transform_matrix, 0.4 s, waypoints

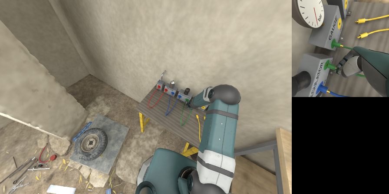R 678 96 53, 65 55 -53, -9 -63 -77, 0, tips 15 39 124, 16 55 126, 6 43 71. Base. Camera 6 207 856, 55 28 -79, 45 -89 0
matrix: 0.758 -0.091 0.646 0.678 -0.545 -0.633 0.551 0.096 0.359 -0.769 -0.529 0.053; gripper: 0.000; thumb: 0.015 0.039 0.124; index: 0.016 0.055 0.126; middle: 0.006 0.043 0.071
base: 0.000 0.000 0.000

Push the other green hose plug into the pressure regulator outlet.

matrix: 0.756 -0.088 0.649 0.697 -0.545 -0.634 0.549 0.096 0.363 -0.769 -0.527 0.058; thumb: 0.016 0.048 0.121; index: 0.018 0.044 0.122; middle: 0.006 0.043 0.067
